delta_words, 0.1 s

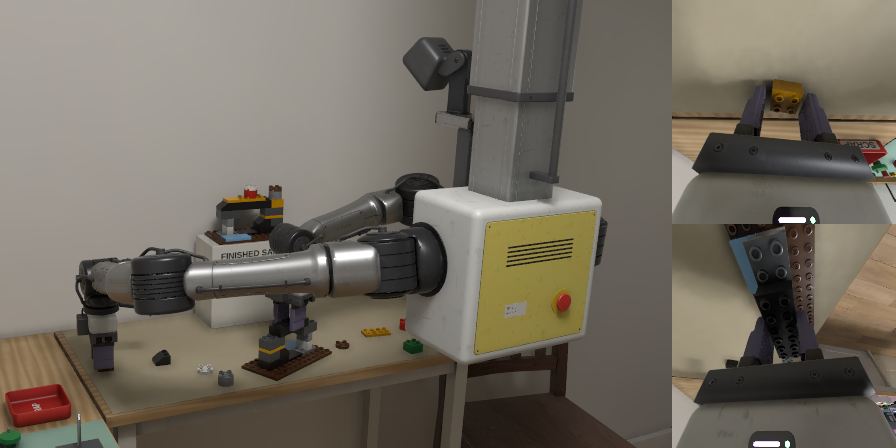R -67 644 1702, 0 100 0, 82 -1 -58, 30. L -442 710 1618, 0 100 0, 34 0 -94, 43. Base. Camera 734, 1 24 97, 100 -5 0

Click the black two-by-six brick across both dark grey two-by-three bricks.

R down 1 tipaway 0 close 29 L left 1 down 5 near 1 tipaway 0 open 1 B500500500
